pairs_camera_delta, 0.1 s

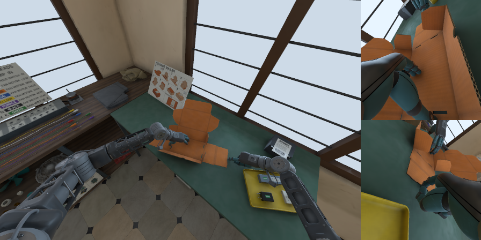R 360 256 727, 4 42 91, -87 -43 23, 0, tips 33 78 95, 29 110 121, 6 40 64, -10 38 59. L -11 157 797, 0 50 87, -99 10 -6, 96, tips 16 11 122, 21 -101 125, 4 -106 126, -12 -107 121. Base. Camera 726, 0 -65 -76

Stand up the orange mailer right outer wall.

R: position x=-6 y=+0 z=+1 rotation rx=-0.1 ry=+0.0 rz=-0.1 thumb thumb_x=+0 thumb_y=+0 thumb_z=+1 index index_x=+0 index_y=-1 index_z=+1 middle middle_x=+0 middle_y=+0 middle_z=+0 ring ring_x=+0 ring_y=+0 ring_z=+0 | L: position x=-4 y=+9 z=+5 rotation rx=-0.4 ry=-0.7 rz=+0.7 grip=-12 thumb thumb_x=+2 thumb_y=-4 thumb_z=+1 index index_x=+1 index_y=+10 index_z=+2 middle middle_x=+0 middle_y=+0 middle_z=+0 ring ring_x=+0 ring_y=+0 ring_z=+0 | base forward=+0 left=+0 turn_left=+0.0
